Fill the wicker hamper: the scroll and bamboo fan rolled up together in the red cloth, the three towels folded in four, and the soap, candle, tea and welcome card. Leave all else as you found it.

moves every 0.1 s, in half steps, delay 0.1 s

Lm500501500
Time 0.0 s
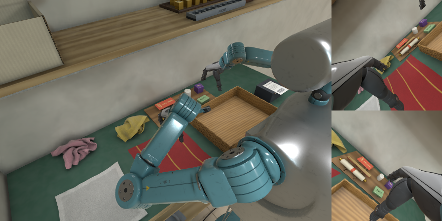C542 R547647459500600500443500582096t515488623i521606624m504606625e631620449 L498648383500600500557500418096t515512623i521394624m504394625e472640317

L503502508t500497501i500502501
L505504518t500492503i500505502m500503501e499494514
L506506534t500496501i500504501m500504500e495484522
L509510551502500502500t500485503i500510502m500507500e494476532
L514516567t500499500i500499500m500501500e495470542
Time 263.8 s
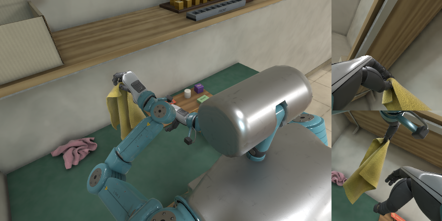C542 R487650399437570534454431556070t515504624i521589625m504589625e583653414 L452602401428539557531592476000t514464625i526451625m504450626e446646328

R489492481523504513500 L500494502502500502500
R489492479523504515500e475510488 L500492502504502502500
R487492479521506515500 L500494500
R487492479523506515500 L498494500502500504500
R487494481523504515500 L500494500
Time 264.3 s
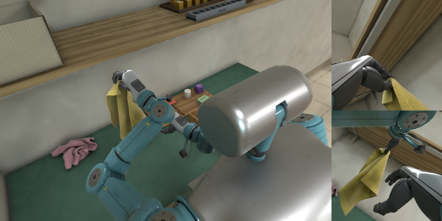C542 R483647394431553550466416542070t515504624i521589625m504589625e577656410 L451601401427536558529593477000t514464625i526451625m504450626e446646328

R487494481523504517500 L500494500502500504500
R487494481523504519500e479508487 L500494500
R487496481523504519500e477506487 L498494500502502502500
R487494481525504518500 L500494500502502502500
R487494481525504520500 L500496500
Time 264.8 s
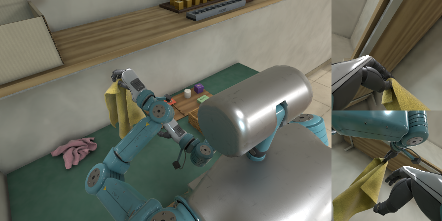C542 R480645389427528562482404523070t515504624i521589625m504589625e571659406 L451599401427534559526594479000t514464625i526451625m504450626e445645328

R487496483525504520500 L500496500502500502500
R487496483525504520500 L500496500
R487496483525504520500e473500486 L500496502502500502500
R485496481526502522500 L500496502
R485496483526502522500 L500496500500502502500
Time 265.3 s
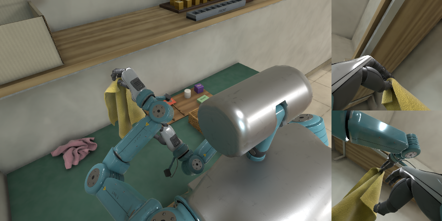C542 R476642385426498568503400500070t515504624i521589625m504589625e564660402 L451598401426532560525595480000t514464625i525451625m504450626e445645328

R487498485523502521500 L500496500500502502500
R489498487519502517500
R491498491515502513500e491512485 L500498500
R494498494511500509500e499516486 Le496494498
hold
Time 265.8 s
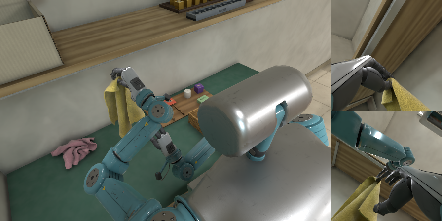C542 R474641381429476567517403484070t515504624i521589625m504589625e561663397 L451597401427531561524595480000t514464625i525451625m504450626e444644327

hold
hold
hold
hold
hold
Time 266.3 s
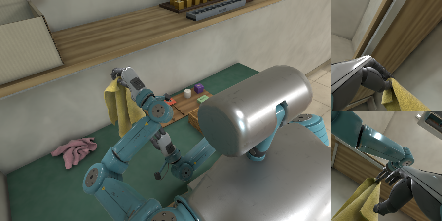C542 R474641381429476566518403483070t515504624i521589625m504589625e561663397 L451597401427531561524595480000t514464625i525451625m504450626e444644327

hold
hold
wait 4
R498502504t500499500i500501500m500501500
R495502508502500502500t500498500i500502500m500502500
R491500513t500496500i500504500m500504500
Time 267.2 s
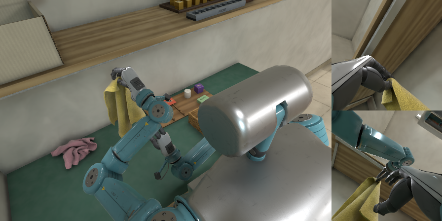C542 R473641382429476566518403483071t515504624i521590625m504590625e561663397 L451597401427531561524595480000t514464625i525451625m504450626e444644327

R489500517502500504500t500498500i500502500m500502500
R485502521504500506500t500494500i500506500m500506500
R481502523504500506500t500498500i500502500m500502500
R482500525504500504500t500494500i500506500m500506500
R482500525t500498500i500502500m500502500
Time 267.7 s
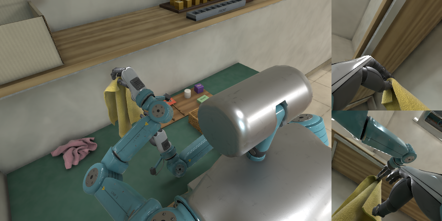C542 R469641388430470565522405479083t515498624i521596625m504596625e558662397 L451597401427531560524595480000t514464625i525451625m504450626e444644327

R482500525t500496500i500503500m500504500
R480500525500500500500
R478500528
R478498528
R481498523
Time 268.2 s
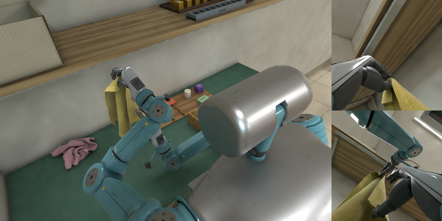C542 R463641395431469565522405479090t515494624i521599625m504599625e556660396 L451597401427531561524595480000t514464625i525451625m504450626e444644327

R485496517t500502500i500499500m501498500
R491490511500500500500t500506501i500497501
R494484506t500502500i500498500e494486506
R498484504t500503500i500498500m500499500
R498486500t500509501i500494501m500497500
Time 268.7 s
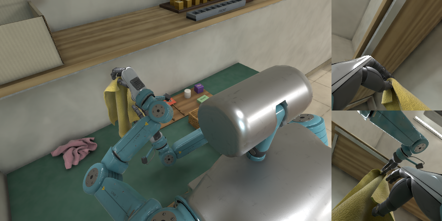C542 R461638398431469565522405479084t515497625i521596626m504598625e554657397 L451597401427531561524595480000t514464625i525451625m504450626e444644327

Rt500502500i500499500m500499500
R500498500t500498500i500501500
Rt500495499i500503499
hold
hold
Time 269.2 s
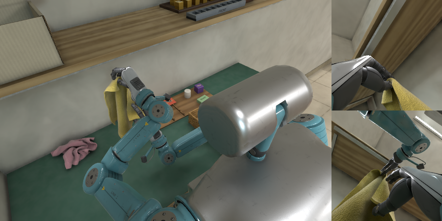C542 R461637398431469565522405479083t515498624i521596626m504596625e554657397 L451597401427531561524595480000t514464625i525451625m504450626e444644327

hold
hold
hold
hold
hold
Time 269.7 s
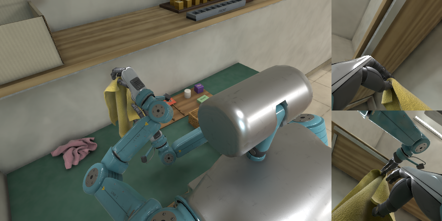C542 R461637398431469565522405479084t515497624i521596625m504596625e554657397 L451597401427531561524595480000t514464625i525451625m504450626e444644327

hold
hold
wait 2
Rt500502500i500498500m500498500
R498502502t500503500m500499500
Rt501509501i500494501m500497500
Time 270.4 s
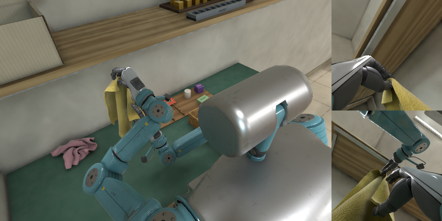C542 R461637398431469565522405479082t515498624i521595625m504596625e554657397 L451597401427531561524595480000t514464625i525451625m504450626e444644327

R498502500t500504500i500496500m500496500
R498502500t500505500i500496500m500495500
R498502502t500503500i500495500m500493500
R498502502t500504500i500496500
R500504500t500504500i500494500m500493500
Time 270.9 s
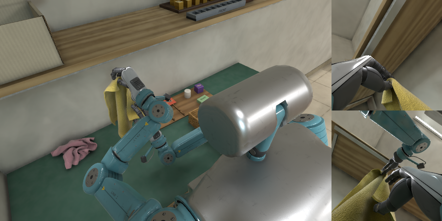C542 R460638398431469565522405479068t515506625i521588626m504589625e554657397 L451597401427531561524595480000t514464625i525451625m504450626e444644327

R500504500i500497500
Rt500505500i500494500m500495500
R498502500m500495500
Rt500506500i500496500m500495500
R500504500t500504500i500495500m500495500
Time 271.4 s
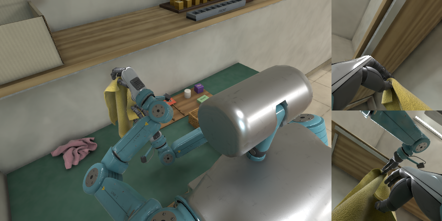C542 R460638398431469565522405479055t515511625i521581626m505582625e554657397 L451597401427531561524595480000t514464625i525451625m504450626e444644327

Rt500506500i500495500m500495500
R500502500t500504500i500495500m500495500
R500502500t500506500i500494500m500495500
R498504500i500494500m499495500
Rt500506500i500494500m499495500
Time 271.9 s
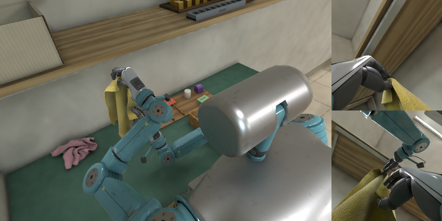C542 R460639398431469565522405479039t515519625i521573626m505573625e554658396 L451597401427531561524595480000t514464625i525451625m504450626e444644327

R500502498i500494500m500495500
R500504498t500505500i500494500m500495500
Rt500505500i500495500m500495500
R500502500t500505500i500494500m500495500
R500502500t500505500m500495500
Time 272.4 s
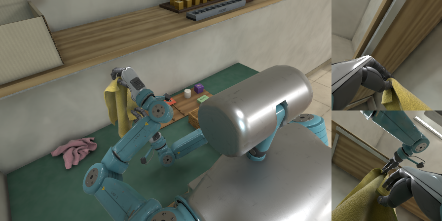C542 R460640398431469565522405479025t515525625i521565626m504566625e553658396 L451597401427531561524595480000t514464625i525451625m504450626e444644327

R500504500t500506500i500495500m500495500
Rt500505500m500496500
R500502500t500506500i500496500m500495500
R500502500t499506500
R500504500t500505498i500495498m500498499
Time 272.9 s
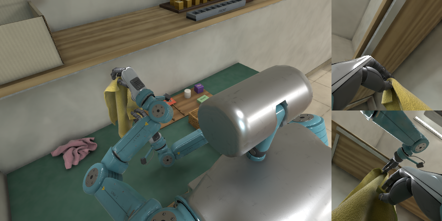C542 R460641398431469565522405479009t516534625i521558626m504558626e553659395 L451597401427531561524595480000t514464625i525451625m504450626e444644327

R500504500t500503500i500496500m500497500
Rt500505500i500495500m500495500
R500502500t500503500i500496500
Rt500506500i500493499m500494500
Ri500493498m500494499
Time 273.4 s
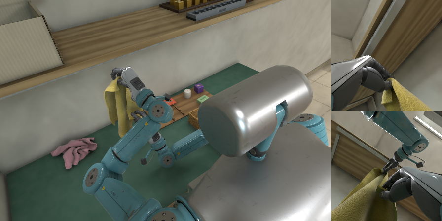C542 R460641398431469565522405479002t515537625i521554626m504554626e553659395 L451597401427531561524595480000t514464625i525451625m504450626e444644327

Rt500503499m500493499
Rt500513496i499492497m501495497
Rt501521492i498488495m501494496
Rt502526490i498484494m501493496
hold
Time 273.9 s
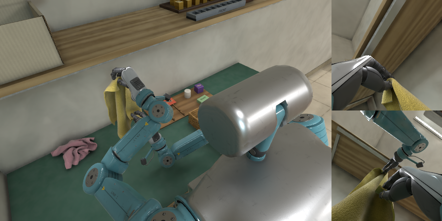C542 R460641398431469565522405479000t516537626i522551626m504550625e553659395 L451597401427531561524595480000t514464625i525451625m504450626e444644327

hold
Rt500525491i492488495
Ri492488495
Ri494486494
Ri498484493
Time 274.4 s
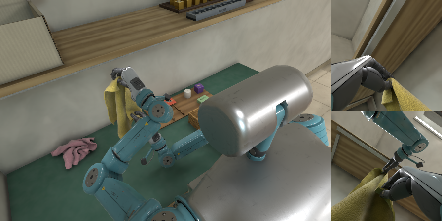C542 R460641398431469565522405479000t514540625i520551626m504548625e553659395 L451597401427531561524595480000t514464625i525451625m504450626e444644327

Rt503524490
hold
Ri493486494m500493496
hold
hold
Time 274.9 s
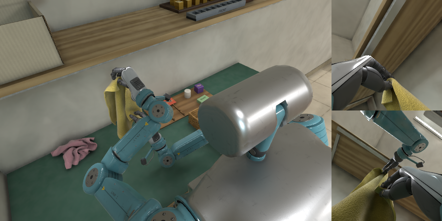C542 R460641398431469565522405479000t517539626i527549625m504548625e553659395 L451597401427531561524595480000t514464625i525451625m504450626e444644327

Rt500525490
hold
hold
hold
hold
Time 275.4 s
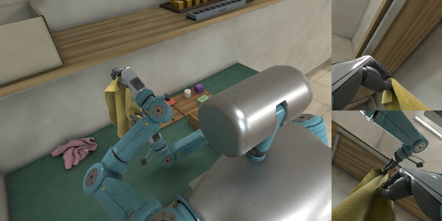C542 R460641398431469565522405479000t517539626i527549625m503547625e553659395 L451597401427531561524595480000t514464625i525451625m504450626e444644327

hold
hold
hold
hold
hold
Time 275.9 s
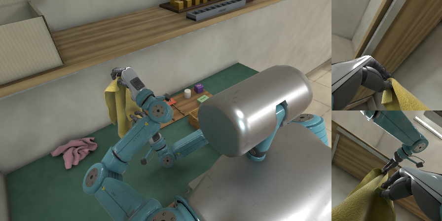C542 R460641398431469565522405479000t517539626i527549625m503547625e553659395 L451597401427531561524595480000t514464625i525451625m504450626e444644327

hold
hold
hold
hold
R502498502498500496500 L498502498
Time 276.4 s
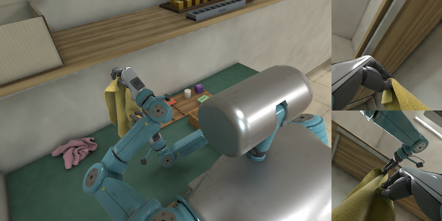C542 R460641398431469565522405479000t517539626i527549625m503547625e553659395 L451597401427531561524595480000t514464625i525451625m504450626e444644327

R506498506495498492500 L496502496498504498500
R513496511491496489500 L494504496496506496500
R515494515487496485500 L492506495494508494500
R519492519483494481500 L488506493492512495500
R521490521480494477500 L485508491489512493500
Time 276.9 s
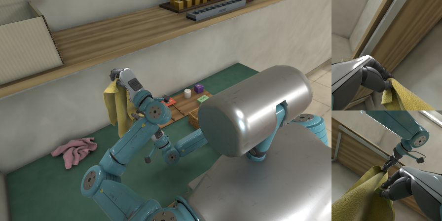C542 R462641401427482565513402487000t517539626i527549625m503547625e561658402 L450598400431536563526593476000t514464625i525451625m504450626e442645324

R522488523480492477500e547480541 L485510491489512493500
R522488523478492477500e545476539 L488512493489512493500
R519488521478490477500e544476533 L488512495489512491500
R519488521479490479500e544476529 L488510493489512491500
R519488521479490481500e540472527 L488510493491512491500
